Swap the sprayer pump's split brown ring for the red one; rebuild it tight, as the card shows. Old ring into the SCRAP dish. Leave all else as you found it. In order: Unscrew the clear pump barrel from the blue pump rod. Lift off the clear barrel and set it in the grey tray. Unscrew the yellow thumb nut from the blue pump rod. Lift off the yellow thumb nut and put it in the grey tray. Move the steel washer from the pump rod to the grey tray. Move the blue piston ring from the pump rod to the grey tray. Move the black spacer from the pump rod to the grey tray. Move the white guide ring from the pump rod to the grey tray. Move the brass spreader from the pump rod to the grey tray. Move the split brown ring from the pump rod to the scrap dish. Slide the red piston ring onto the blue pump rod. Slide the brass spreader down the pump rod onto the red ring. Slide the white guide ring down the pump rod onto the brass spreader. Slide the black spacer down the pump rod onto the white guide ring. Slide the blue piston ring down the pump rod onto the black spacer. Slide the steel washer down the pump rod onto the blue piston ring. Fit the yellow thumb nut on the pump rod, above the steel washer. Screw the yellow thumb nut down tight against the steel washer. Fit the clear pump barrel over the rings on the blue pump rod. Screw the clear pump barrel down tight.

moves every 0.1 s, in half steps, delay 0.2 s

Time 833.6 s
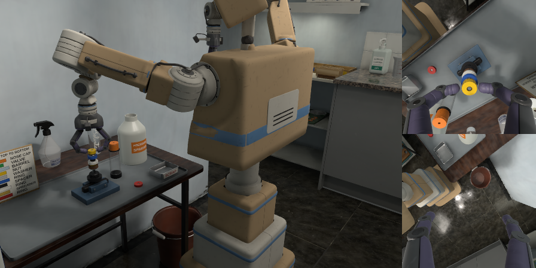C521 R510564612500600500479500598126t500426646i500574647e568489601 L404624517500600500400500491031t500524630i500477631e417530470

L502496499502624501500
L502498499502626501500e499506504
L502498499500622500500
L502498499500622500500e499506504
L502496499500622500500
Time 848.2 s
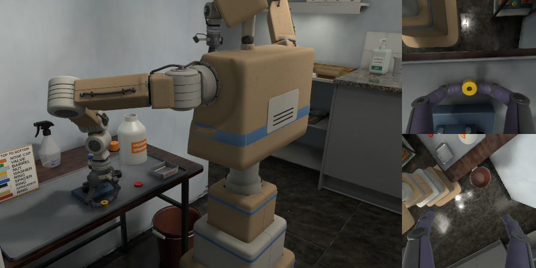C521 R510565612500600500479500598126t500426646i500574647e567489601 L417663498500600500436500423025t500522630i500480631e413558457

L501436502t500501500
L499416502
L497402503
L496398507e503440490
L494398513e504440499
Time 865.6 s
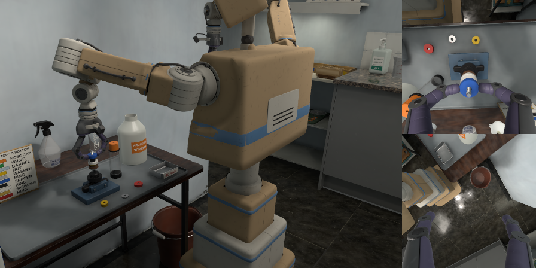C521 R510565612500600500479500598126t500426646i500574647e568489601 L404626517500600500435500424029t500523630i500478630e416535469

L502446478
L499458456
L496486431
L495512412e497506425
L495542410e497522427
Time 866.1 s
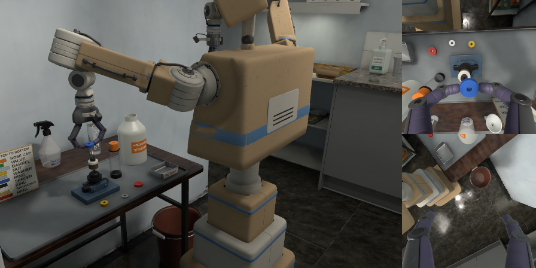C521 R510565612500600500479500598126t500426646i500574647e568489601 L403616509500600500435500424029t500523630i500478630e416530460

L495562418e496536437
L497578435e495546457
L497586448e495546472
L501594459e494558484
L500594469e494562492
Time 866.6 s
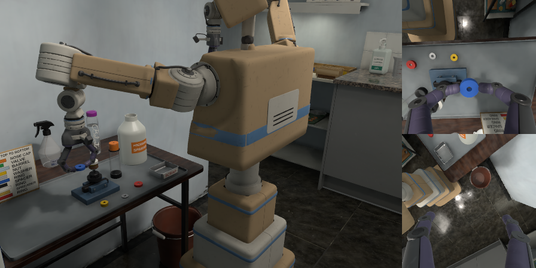C521 R510565612500600500479500598126t500426646i500574647e567489601 L401633490500600500435500424029t500523630i500478630e415538445

Re498500501 L501600480e494570498
L502596486e495566509
L502580492e499554510
L503558497e498540516
L502540499e498526514
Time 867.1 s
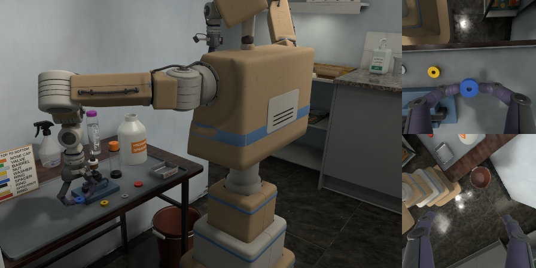C521 R510564612500600500479500598126t500426646i500574647e568489601 L401657485500600499435500424029t500523630i500478630e414554445

L502526501
L502510501
hold
hold
L502496501
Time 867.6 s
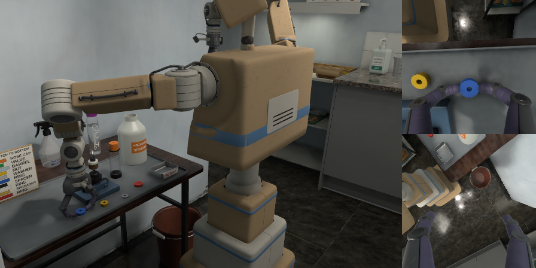C521 R510564612500600500479500598126t500426646i500574647e568489601 L401664485500600500435500424029t500523630i500478630e414558446

Lt500496499i500506498
Lt500499499i500502499
Lt500501500i500499500
Lt500503500i500497500
L502494501500498500500t500505500i500495500
L502482501t500505500i500494500
L502466501t500503500i500496500
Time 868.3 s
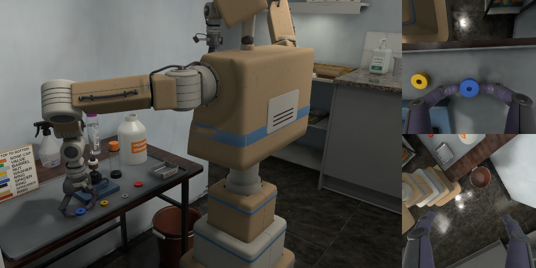C521 R510564612500600500479500598126t500426646i500574647e567489601 L401664485500600500436500423035t500527630i500475630e414558446

L504436501
L503410503
L504390509
L504388518t500499500
L504388530500502500500e502444517
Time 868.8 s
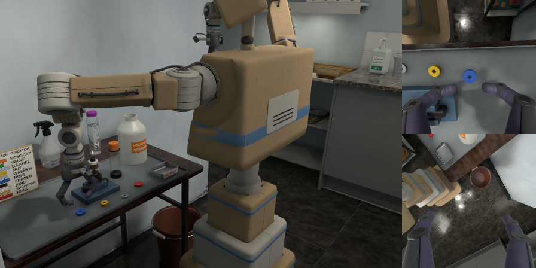C521 R510564612500600500479500598126t500426646i500574647e567489601 L401647486500600500436500423042t500530630i500471631e415550441

L507390545e501432535
L508404564e500434562
L510424579e501442581
L510446596e503454596
L512466601e506468601
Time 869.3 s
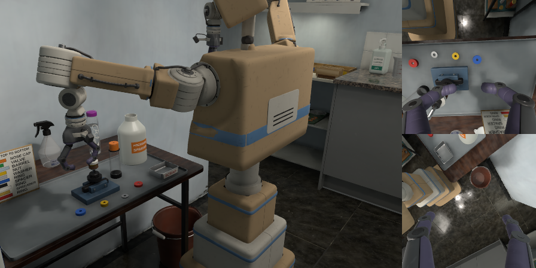C521 R510565612500600500479500598126t500426646i500574647e567489601 L402623499499600500435500424041t500529630i500471631e415534450

L511486584
L509494560
L504496530
L502496509
hold
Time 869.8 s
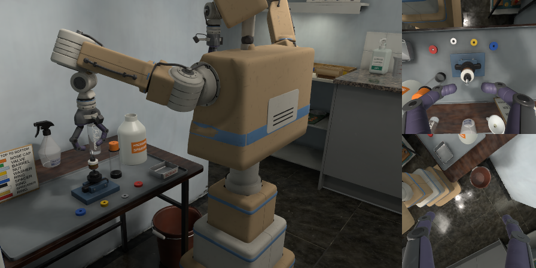C521 R510565612500600500479500598126t500426646i500574647e568489601 L404619517500600500435500424041t500529630i500471631e417530468

L502498499
L502502499t500495500i500505500
L502516499
L502534499i500505500
L502546499t500497500i500505500
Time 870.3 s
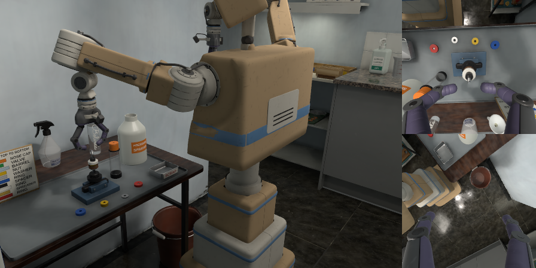C521 R510565612500600500479500598126t500426646i500574647e568489601 L404620517500600500435500424034t500525630i500474631e417531468

L502548499i500504500
L502538499t500498500
L502522499t500502500i500501500
L502508501500502500500t500499499i500504499
Lt500498500i500501500
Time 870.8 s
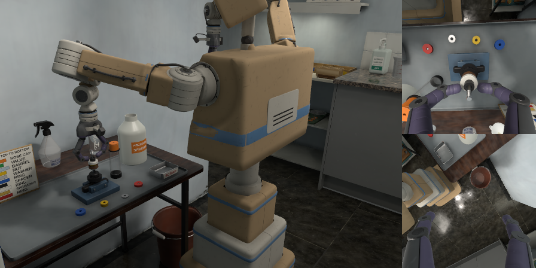C521 R510565612500600500479500598126t500426646i500574647e568489601 L404631517500600500435500424026t500522630i500479630e415537469

Lt500498499i500503499
L502496499t500500501i500499500
Lt500499501
hold
Lt500495500i500504501
Lt500495500
Lt500495500
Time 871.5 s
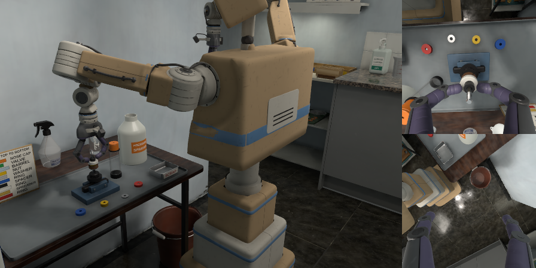C521 R510565612500600500479500598126t500426646i500574647e568489601 L404631517500600500435500424023t500520630i500481630e415538470

Lt500499500
Lt500500499i500503498
Lt500499497i500506496
Lt500496497i500508495
Li500507497
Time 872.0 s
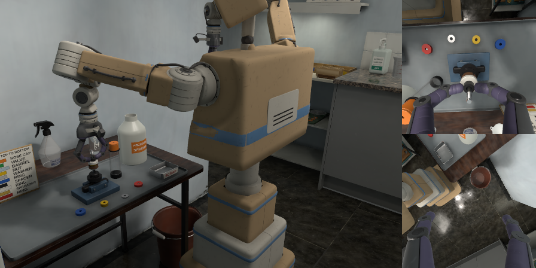C521 R510565612500600500479500598126t500426646i500574647e568489601 L404631517500600500435500424016t500517630i500484630e415538470

Li500507498
hold
Lt500495498
Li500507497
hold
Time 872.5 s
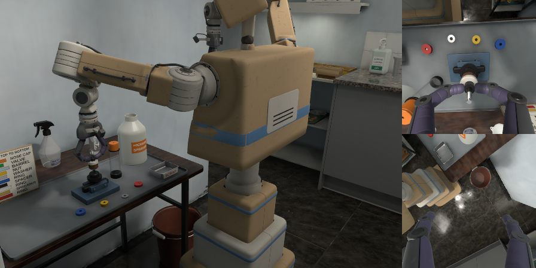C521 R510565612500600500479500598126t500426646i500574647e568489601 L404631517500600500435500424014t500517629i500486630e415538470

L502490499
L502476499
L502454499
L502430499
L497424487
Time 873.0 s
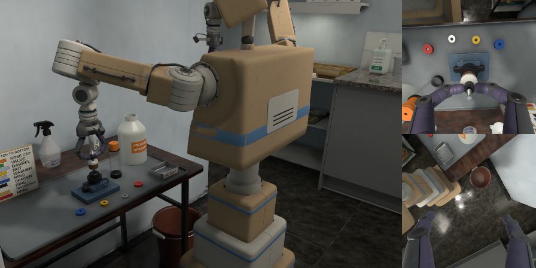C521 R510565612500600500479500598126t500426646i500574647e568489601 L404627517500600500435500424014t500516629i500486630e416535469

L486438467
L472466441e503478457
L462496419
L458524410
L457548412
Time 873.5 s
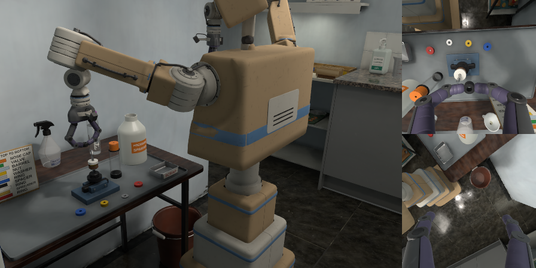C521 R510565612500600500479500598126t500426646i500574647e568489601 L398615507500600500435500424014t500516629i500486630e417529459

L464566424
L471580436
L477590448
L484594460e492560492
L489598470499498502500e494574498
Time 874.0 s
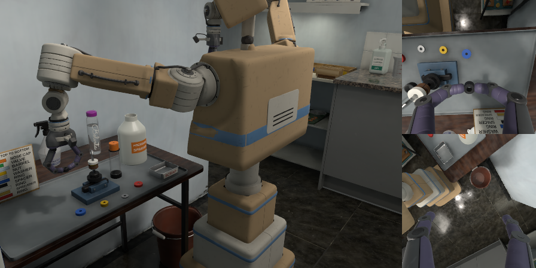C521 R510564612500600500479500598126t500426646i500574647e568489601 L389633489501600500435501424014t500516629i500486630e415539448

L493602480
L497594487
L499574496
L502554499
L504536501
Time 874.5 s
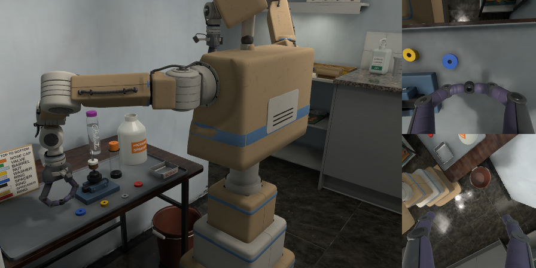C521 R510564612500600500479500598126t500426646i500574647e568489601 L386658484500600500435500424014t500516629i500486630e413555449

L504518501
hold
L502498501
hold
hold
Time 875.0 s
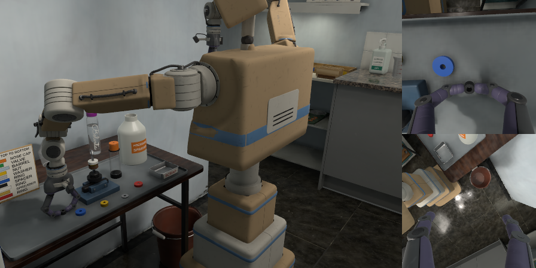C521 R510564612500600500479500598126t500426646i500574647e568489601 L386664484500600500435500424014t500516629i500486630e414559451

Lt500498499i500504498
Lt500501500i500501500
Lt500502500i500498500
L502494499500498500500t500504500i500496500
L502480499t500510500i500488500
L502460501t500511501i500488500
L503428503t500507501i500491500
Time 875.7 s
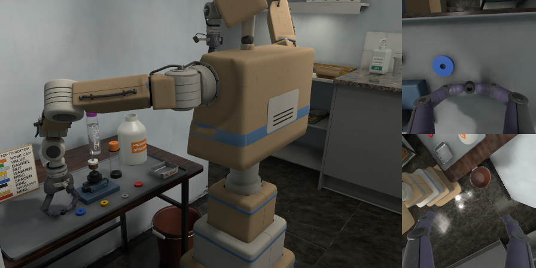C521 R510564612500600500479500598126t500426646i500574647e568489601 L386663484500600500436500423020t500520630i500483630e414558450

L507402506t500502500i500496500
L510384511i500499500e502434486
L513382520e503438497
L519388536e503446513
L528396551498502499500e502450530
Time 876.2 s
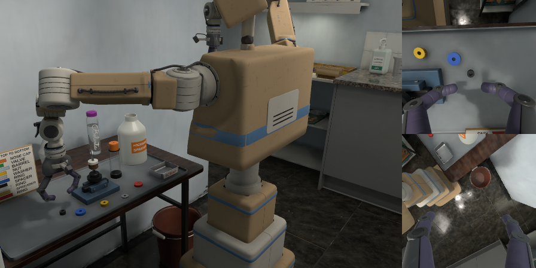C521 R510564612500600500479500598126t500426646i500574647e568489601 L387642486499600501436500423039t500528630i500472631e414545445

L539414570e503446552
L547434587e503452567
L551458596e505462582
L551476596e508470585
L543488580
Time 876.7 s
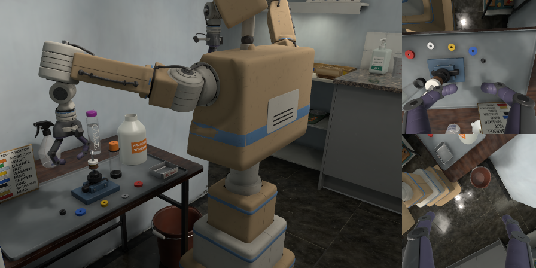C521 R510564612500600500479500598126t500426646i500574647e567489601 L396620502499600500435499424039t500528630i500472631e415533457

L533492556
L519496530
hold
hold
hold
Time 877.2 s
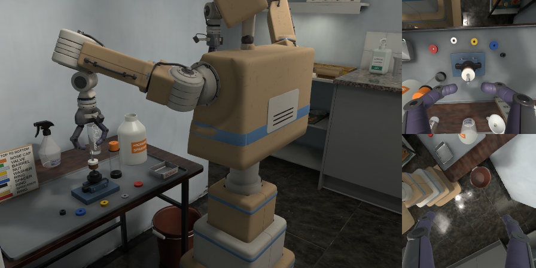C521 R510565612500600500479500598126t500426646i500574647e568489601 L404618517499600499435499424039t500528630i500472631e417530469

L502498499
hold
L502510499
L502532499
L501554498
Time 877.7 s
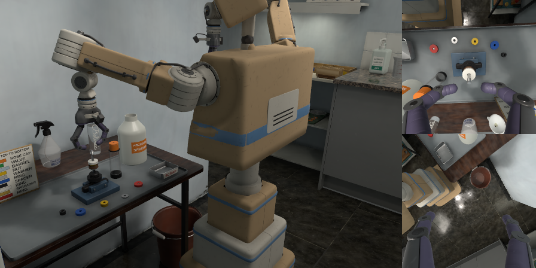C521 R510565612500600500479500598126t500426646i500574647e568489601 L404619517500600500435500424039t500528630i500472631e417531468

L502564501
L502556499
L502536499
L502514499
L502504499
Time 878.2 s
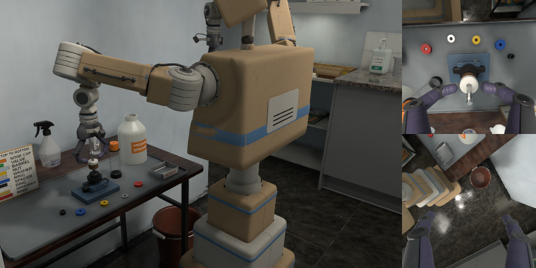C521 R510565612500600500479500598126t500426646i500574647e568489601 L404633517500600499435500424039t500528630i500472631e415539470

hold
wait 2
Lt500494500i500505500
hold
Li500505500
Lt500502500i500501500
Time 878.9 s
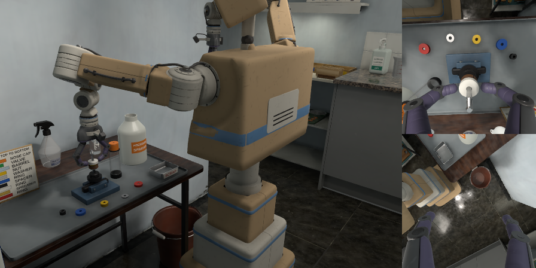C521 R510565612500600500479500598126t500426646i500574647e568489601 L404634517500600500435500424034t500525630i500474631e415540470

Lt500501499i500504498
Lt500498498i500507497
Lt500495498i500508497
hold
Lt500494499i500507498
hold
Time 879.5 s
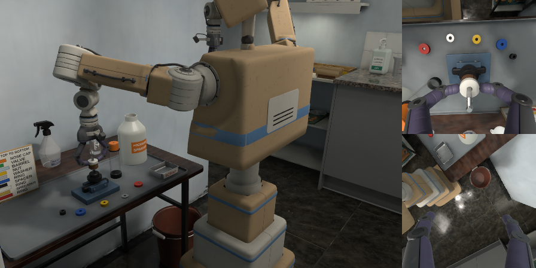C521 R510565612500600500479500598126t500426646i500574647e568489601 L404634517500600500435500424030t500525629i500478630e415540470

Lt500495498i500508497
hold
hold
L502482499
L502468499
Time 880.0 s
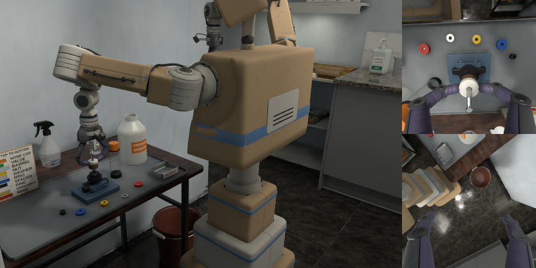C521 R510565612500600500479500598126t500426646i500574647e568489601 L404634517500600500435500424029t500524630i500477630e415540470

L502456499
L502450499e506470500
L502442501e508464500
L499438498e509466498
L486446482e506472485
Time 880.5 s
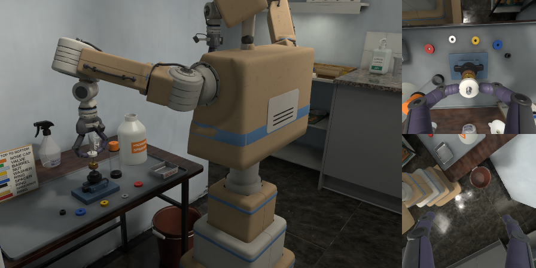C521 R510564612500600500479500598126t500426646i500574647e568489601 L404623517500600500435500424029t500524629i500477630e416533469

L468458465
L448484445
L435510433
L432538430
L438556436
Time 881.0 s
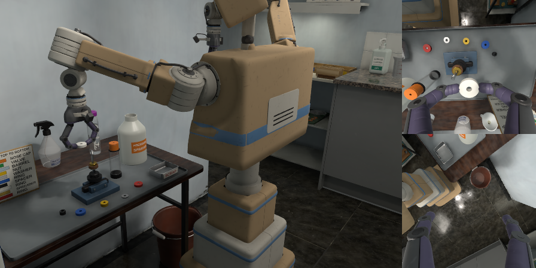C521 R510565612500600500479500598126t500426646i500574647e568489601 L394617508500600500435500424029t500524629i500477630e416530461

L448574445
L460584456
L468594466e488568505
L476598473e491578510
L484604481
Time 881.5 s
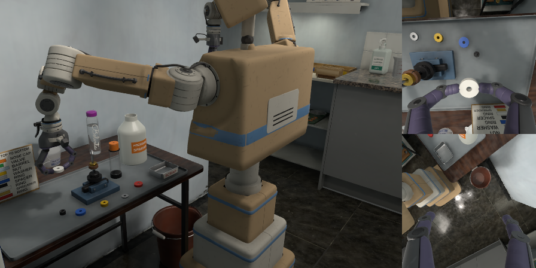C521 R510564612500600500479500598126t500426646i500574647e568489601 L380636495500600500435500424029t500524629i500477630e414542459

L491600487
L497584495
L502566499
L504542501
L504526501
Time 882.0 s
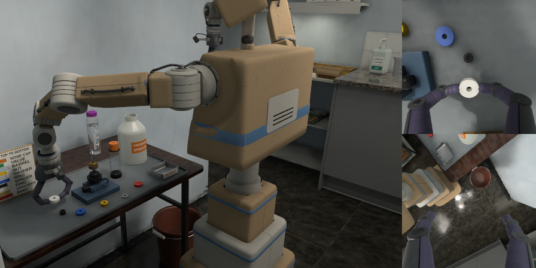C521 R510564612500600500479500598126t500426646i500574647e568489601 L377660492500600499435500424029t500524629i500477630e414559463

L504512501
hold
hold
hold
hold
hold
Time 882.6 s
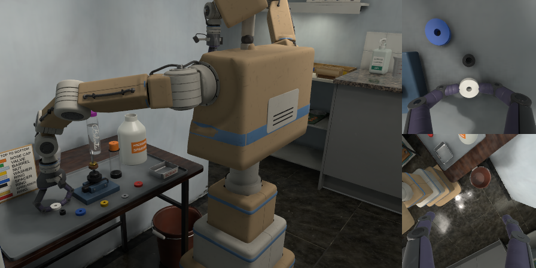C521 R510564612500600500479500598126t500426646i500574647e568489601 L377664492500600500435500424030t500524630i500477630e414562465

L502496499t500498499i500504498
Lt500499500i500501500
Lt500502500i500498500
L504494499t500504500i500496500
L504482499t500505500i500495500
L502464501
L504434501
L507406504
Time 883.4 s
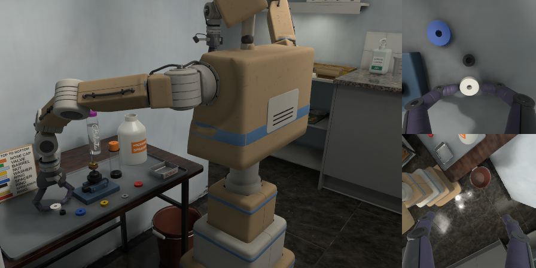C521 R510565612500600500479500598126t500426646i500574647e568489601 L377661492500600500435500424040t500529630i500473630e414560463

L512388507i500499500
L517380515501500498500
L528382526e505430497
L542390538
L558408553
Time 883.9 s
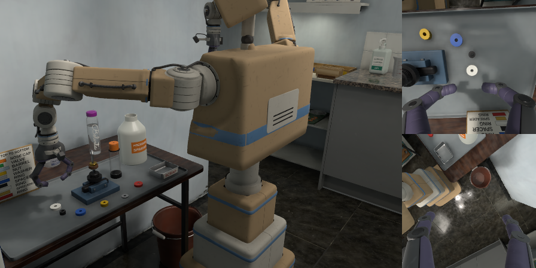C521 R510564612500600500479500598126t500426646i500574647e568489601 L380635495499600501435500424042t500530630i500471630e413544457

L571426567e510450534
L577452574e510460548
L579470577e512466557
L570486564e509480550
L550494544
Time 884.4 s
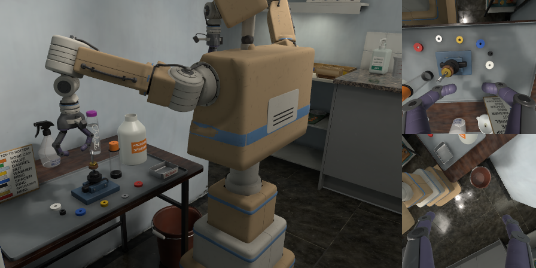C521 R510565612500600500479500598126t500426646i500574647e567489601 L397619511500600500435500424042t500530630i500471630e416532464

L527498522
L511498507
L502498499500502500500
L502498499
Lt500494500i500505500
